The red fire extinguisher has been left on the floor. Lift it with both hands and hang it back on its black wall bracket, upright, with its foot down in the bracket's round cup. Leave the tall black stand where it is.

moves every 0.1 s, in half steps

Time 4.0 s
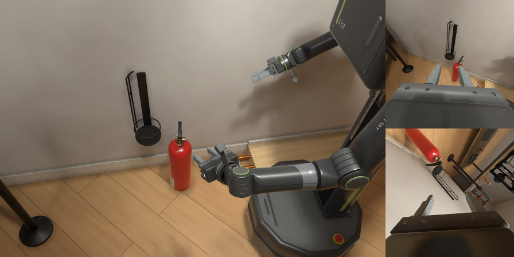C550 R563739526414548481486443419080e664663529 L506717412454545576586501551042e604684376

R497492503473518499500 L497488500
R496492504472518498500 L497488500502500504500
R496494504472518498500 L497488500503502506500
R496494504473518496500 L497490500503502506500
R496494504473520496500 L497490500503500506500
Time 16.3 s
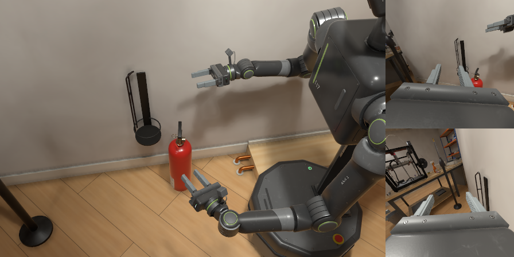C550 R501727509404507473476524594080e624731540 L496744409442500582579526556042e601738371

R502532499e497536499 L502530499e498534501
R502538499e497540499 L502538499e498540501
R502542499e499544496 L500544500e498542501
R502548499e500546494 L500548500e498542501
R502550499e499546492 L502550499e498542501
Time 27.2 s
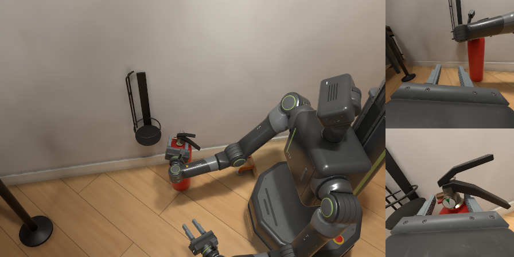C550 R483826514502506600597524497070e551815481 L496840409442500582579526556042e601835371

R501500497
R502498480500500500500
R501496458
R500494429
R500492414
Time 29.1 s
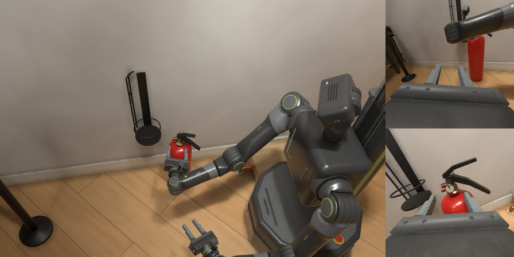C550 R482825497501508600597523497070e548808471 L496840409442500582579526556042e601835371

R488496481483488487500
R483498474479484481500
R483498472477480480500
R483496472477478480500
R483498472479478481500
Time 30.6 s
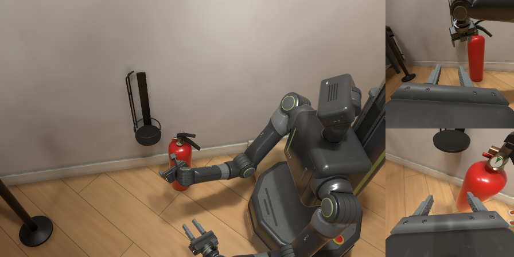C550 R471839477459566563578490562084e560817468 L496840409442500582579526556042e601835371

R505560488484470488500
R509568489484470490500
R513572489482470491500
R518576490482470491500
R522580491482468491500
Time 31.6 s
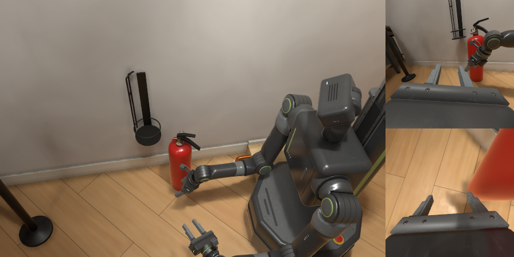C550 R486883474446584508528510595084e585834483 L496840409442500582579526556042e601835371

R561578514485468505500
R564572521489468510500
R567566531490468514500
R567556544495468516500
R562546556500468519500
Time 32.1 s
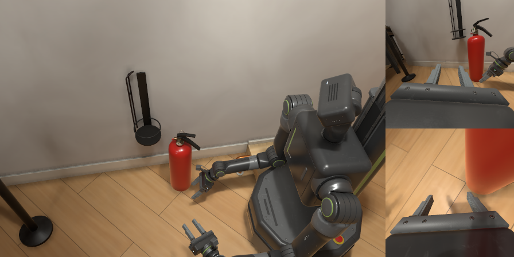C550 R503901482438577483497519598084e605839498 L496840409442500582579526556042e601835371

R552538569506470519500
R538532580512470517500
R520524588514468512500
R502514592515468508500
R484502593514468506500
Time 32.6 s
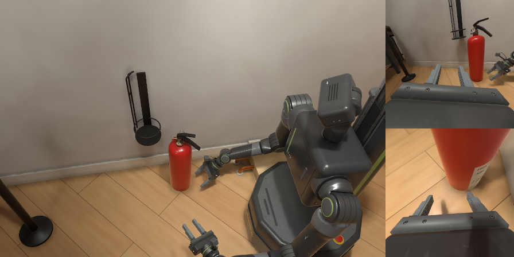C550 R510908506436572473466505594084e611837518 L496840409442500582579526556042e601835371

R472492589512470505500
R473484566508476504500
R481484540503486503500
R491490518501494502500
hold
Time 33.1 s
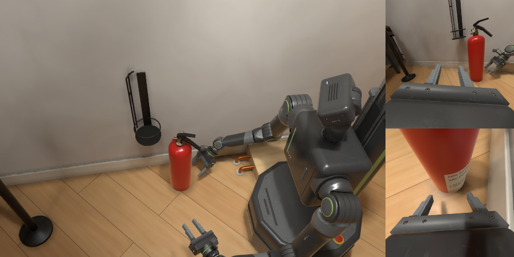C550 R505905519439572467452500588084e603833531 L496840409442500582579526556042e601835371

R499498498
hold
hold
hold
R499498498
hold
R499498498
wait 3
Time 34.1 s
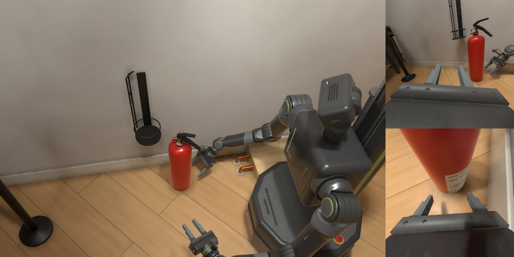C550 R504905518439572467452500588084e603833531 L496840409442500582579526556042e601835371

R500504500 L500504500
R500516500e497518499 L500516500e500518500
R500532500e500536500 L500532500e500536500
R502542499e500544500 L502542499e500544500
R500540500e498542501 L502540499e500542500
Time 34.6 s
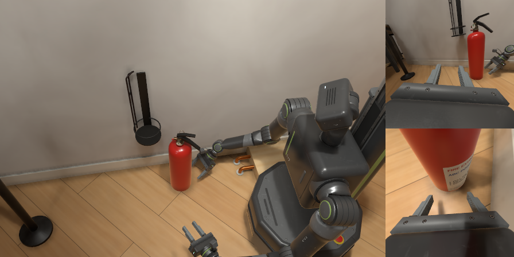C550 R504912518439572467452500588084e603839531 L496846409442500582579526556042e601841371

R500532500e501538502 L500532500e500538500
R500516500e501522502 L500516500e500522500
hold
hold
hold
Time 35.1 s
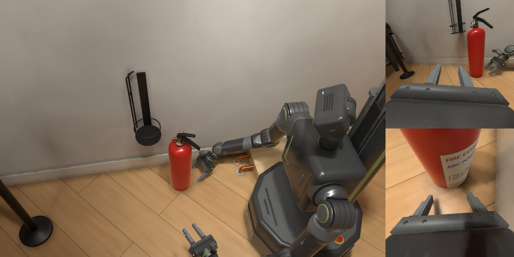C550 R504917518439572467452500588084e603844531 L496851409442500582579527556042e601847371

hold
R484500490
R469502481
R464502478
R469502483
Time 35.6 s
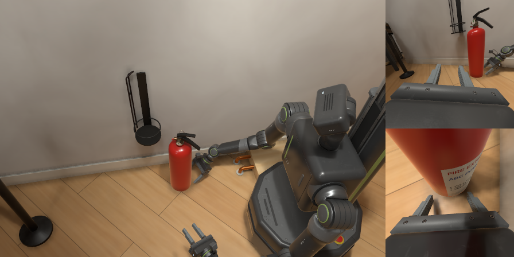C550 R498917515439572467452500588084e597844528 L496851409442500582579526556042e601847371

R476500485
R484498484
R484494478
R480490464500498500500
R472484446
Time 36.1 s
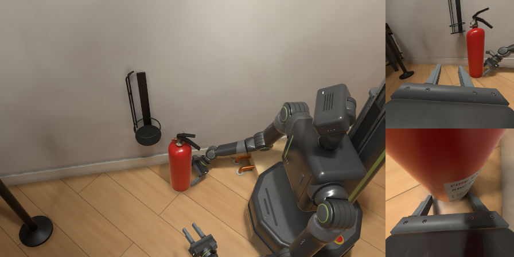C550 R495918512439573470455499589087e594845525 L496851410442500582579526556042e601847371

R461480426
R451480408495494504500
R447480401
R451484407
R455484414496492506496
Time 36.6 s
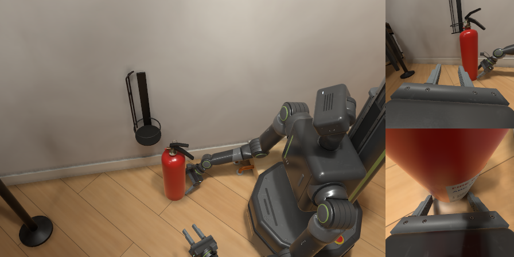C550 R487917496439574471456499590088e587846515 L496851409442500581578526556042e601847370

R458486417
R458486417496494506500
R457486413493492504500
R455486412
R456486409495490504500
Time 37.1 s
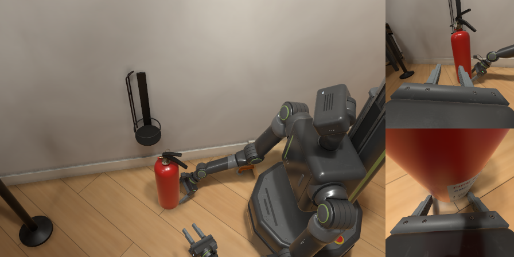C550 R479917483438574473458499591087e579845505 L496851409442500582579526556042e601847371

R458484410495492504506
R467484424
R477484442
R500500500500500500500
L500498500
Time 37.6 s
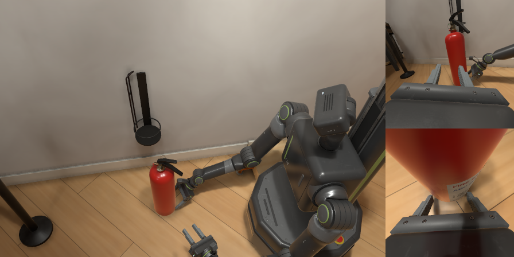C550 R475917475438574474459498591084e574843499 L496851408442500581578526556042e601847371

R501502504500500500490 L500498500
R501498504 L501498504
R501498504
L501498502
R503494503501498502500
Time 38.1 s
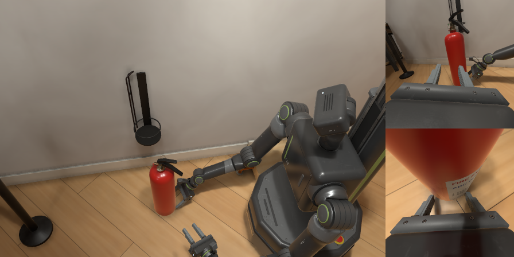C550 R476917476438574473459499591078e574843499 L496851409442500582579526556042e601847371

R505486509499496504506
R511474513497490509500
R520464517493482517500 L501500497
R525450519492476521500
R521438520490476522500
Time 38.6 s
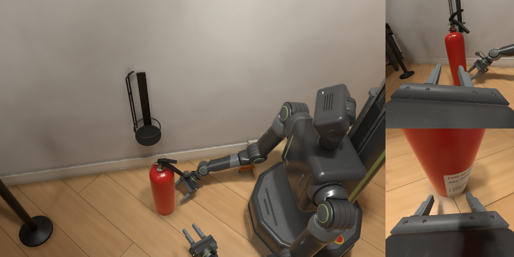C550 R480907480434564460446496584084e583846507 L496851409442500582579526556042e601847371

R514428518489476525500 L500498500
R508420518487474525500
R501410516487476525500
R494402514488478527500
R490396514486480528500
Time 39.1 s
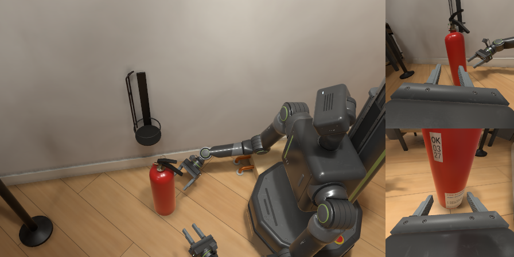C550 R481887485432544441431491572084e589845520 L496851409442500582579526556042e601847371

R485390511486484528496
R482388508486488528500
R481388506488490527500
R482388502488492527500
R483390499487494525500
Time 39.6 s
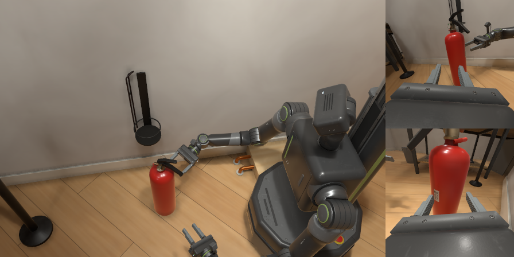C550 R477857487432519429427481565080e587841530 L496851409442500582579526556042e601847371

R487410500490496522500
R493436498495498516500
R497466499
R499486498499500503500
hold
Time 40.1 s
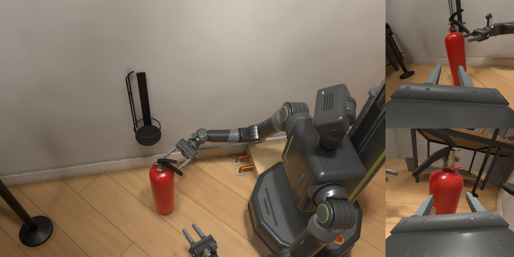C550 R475842487432507427428475565080e585840533 L496851409442500582579526556042e601847371

hold
hold
R502494499e497494499 L502492499e500494500
R502480499e497480499 L502478499e500480500
R500462500e497464499 L500462500e498464501
R500450500e498456501 L500450500e497458499
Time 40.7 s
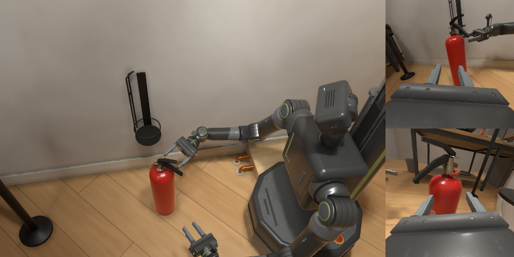C550 R475836487432507427428475565080e585835533 L496845409442500582579526556042e601842371

R502446499e497456503 L500446500e499458498
R502452499e498458501 L502454499e499460498
R500458500e497460499 L502458499e500460500
R500460500e497460499 L500460500e498460501
R502468499e499462496 L500470500e498460501
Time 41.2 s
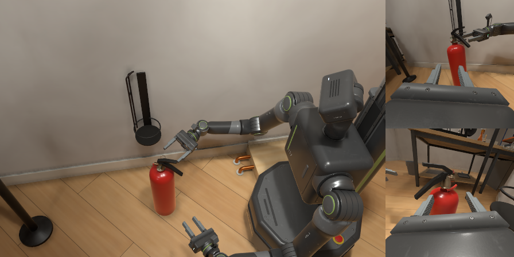C550 R475824487432507427428475565080e585824534 L496833409442500582579527556042e601831371

Re500476494 L500486500e498472501
hold
hold
hold
hold
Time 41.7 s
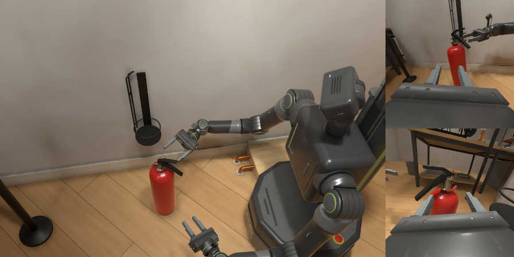C550 R475824487432507427428475565080e585821533 L496832409442500582579526556042e601828371

R486496490498490501500
R472498480498482501500
R465498469498478501500
R462500462500478500500
R463500457500478500500 L502498499
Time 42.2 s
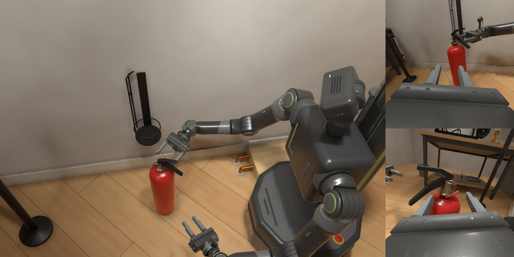C550 R466824479445506416418476552080e571817528 L496832409442500582579526556042e601828371

R467500456500478500500
R472500452502484499500
R474500454
R479502462500498500500
R487500473500500500486
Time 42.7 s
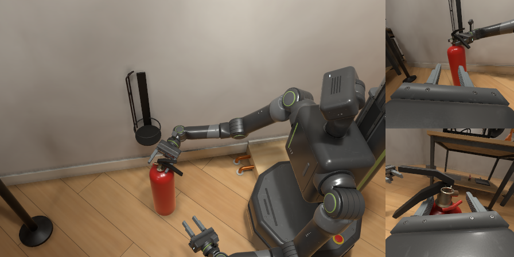C550 R459825468454506411413476543080e557812519 L496832409442500582579526556042e601828371

R498496480
R506494487
R509496495
hold
hold
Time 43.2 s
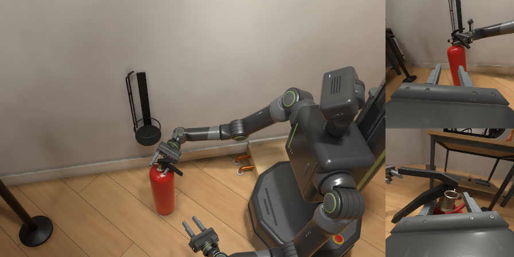C550 R460824465454506412414475543066e558812517 L496832409442500582579526556042e601828371

R502496499499500498460
R502496499499500498460
R500496500499500498460
R500496500499500498490
R500496500500500500490
R500496500502500499490
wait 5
R500490500502504499500 L499498503
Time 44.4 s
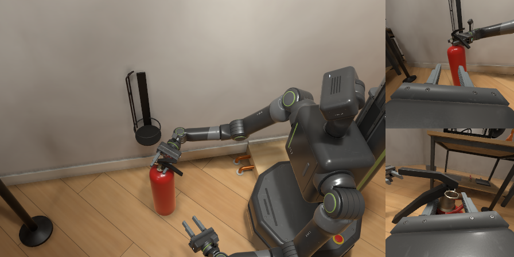C550 R460824465454506411413476543056e558812517 L496832409442500582579526556042e601828371

R498484501502510499500 L496498506
R497484503502522499500 L494496513
R495484504500530500500 L491496518
R497484505500534500500 L487498523
R496484506499536498500 L484498528
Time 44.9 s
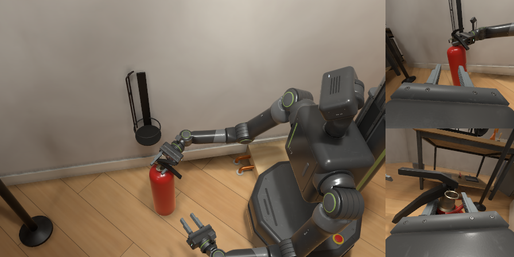C550 R459824466440507421422476557056e566818516 L494832412442500582579526556042e598828374

R497484505498536501500 L483496531500502500500
R497484505498536501500 L479498534
R497484505500534500500 L478498536
R496484506500536500500 L479498538
R496484506500536500500 L479498538
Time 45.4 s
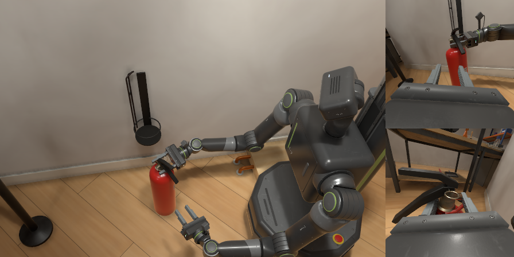C550 R458824468415507448448476582056e577825508 L488833423443500582579526555042e592826380

R498484507498534501500 L476496537499502503500
R500484506498532501500 L479498534
R500484506498532501500 L483496531
R501484504498528501500 L485496526
R501484504500526500500 L487496523
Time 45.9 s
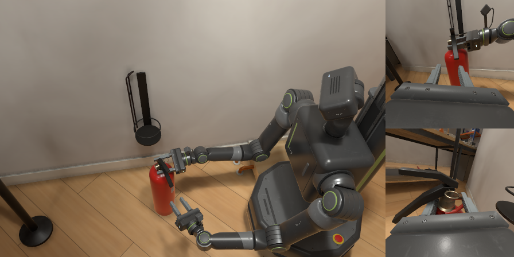C550 R458824470403506475474476594056e583827497 L482832432444500583580527554042e585823386

R499484504500526500500 L488498521
R499484504500526500500 L489498518500502500500
R501484504498526501500 L490498516
R504486505498524501500 L494496514
R503492503498518501500 L495494510
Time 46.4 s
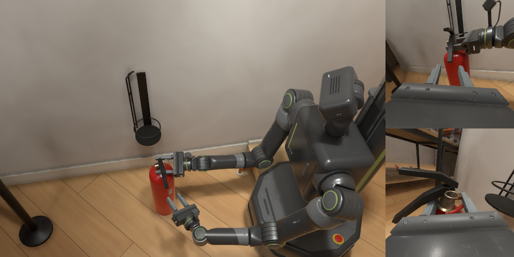C550 R458824471400506497496475597056e584827487 L479833437445500583580527553042e581821388

R500496500500510500500 L498496507
L501498502
R499496498499502498500
hold
hold
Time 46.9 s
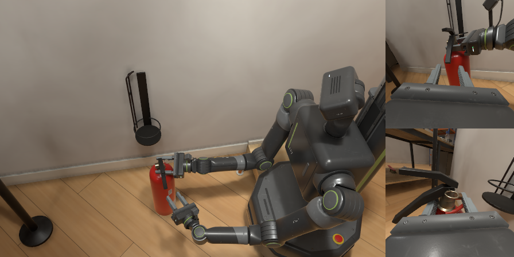C550 R458824472400506503502476597056e584827485 L478833438444500583580527553042e581821389

hold
hold
L500496500
L500494500
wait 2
L502498499
L500498500
L487496511499504503500
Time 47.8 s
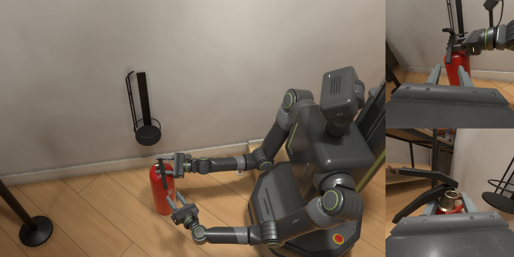C550 R458824472400506504502476597056e584827485 L478832438444500583580527553042e581820389

L469496522497508505500
L468496531497506505500
L476496535
L481496533
L484496528
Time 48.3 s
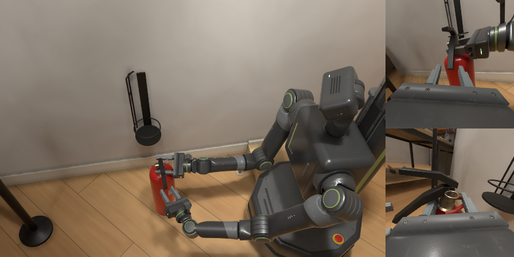C550 R458824472400506504502476597056e584827485 L471832446448500585581530550042e569813391

L488496523
L491496518
hold
L501496502
L502498499500500500460
L502496499500500500460
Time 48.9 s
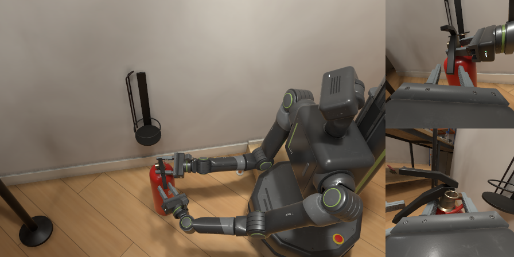C550 R458824472400506504502476597056e584827485 L468832450448500585581530550042e566810393

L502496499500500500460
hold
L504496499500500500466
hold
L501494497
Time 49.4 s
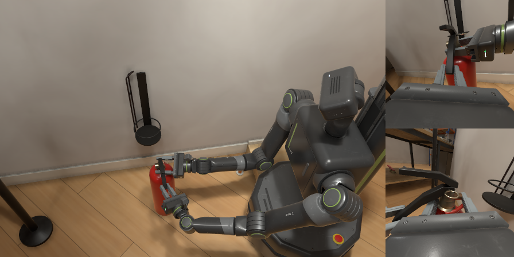C550 R458824472400506504502476597056e584827484 L468833451448501585582530549021e566810393

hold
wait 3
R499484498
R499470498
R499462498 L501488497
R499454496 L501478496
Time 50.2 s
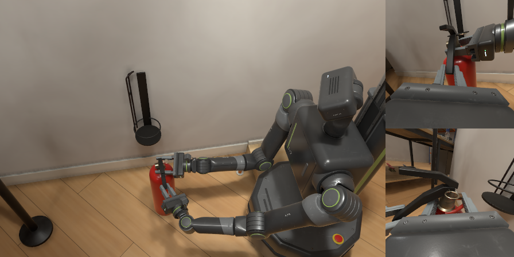C550 R458824472400508504502475597056e584827484 L468832451449501586582530549021e566810393

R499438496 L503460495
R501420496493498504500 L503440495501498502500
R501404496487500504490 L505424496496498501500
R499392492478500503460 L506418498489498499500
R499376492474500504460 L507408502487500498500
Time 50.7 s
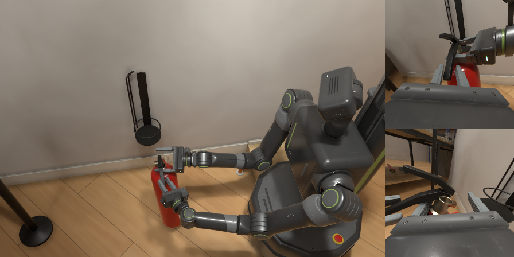C550 R458812473401510504501475597094e583826484 L468816449447507584581532548031e570813394

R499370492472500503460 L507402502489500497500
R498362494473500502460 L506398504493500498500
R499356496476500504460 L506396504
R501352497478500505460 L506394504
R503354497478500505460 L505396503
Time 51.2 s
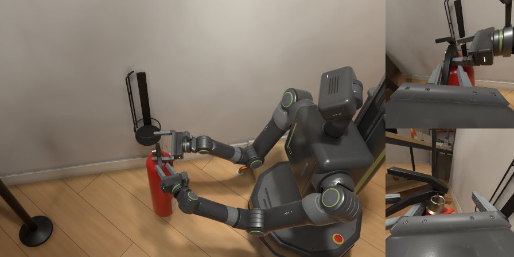C550 R457790473401511503501477597110e573822484 L468792450447512584582533547038e566810396

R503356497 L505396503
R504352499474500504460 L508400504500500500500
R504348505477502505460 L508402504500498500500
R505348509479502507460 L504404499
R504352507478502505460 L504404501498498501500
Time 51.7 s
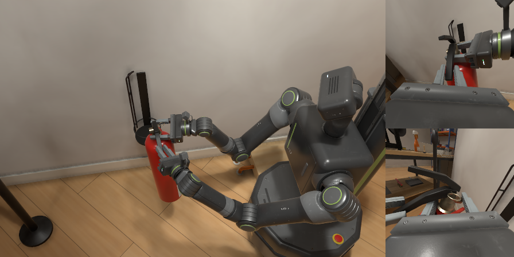C550 R457760474401512501498480598058e556812487 L468761453447511584582533547021e556800397

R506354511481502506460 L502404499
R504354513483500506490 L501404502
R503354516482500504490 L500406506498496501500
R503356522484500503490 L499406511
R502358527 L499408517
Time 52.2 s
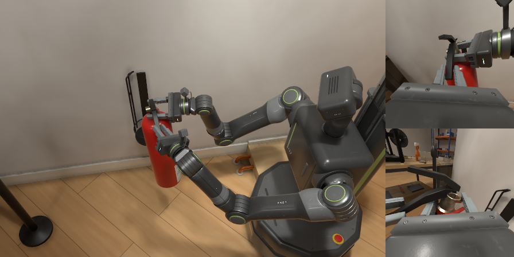C550 R455733478401511499497481598058e537794496 L467735457446511583581534548021e545784397

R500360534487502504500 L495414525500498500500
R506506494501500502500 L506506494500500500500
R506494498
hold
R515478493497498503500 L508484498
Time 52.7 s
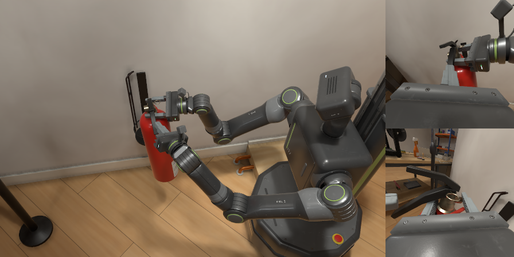C550 R454736480401511500497474597058e536794498 L466734458446511583581533548000e544781397

hold
R507480496 L506498498501500502540
L504500499501500502540
L506494498501500502540
R510458493 L506494498500500500540
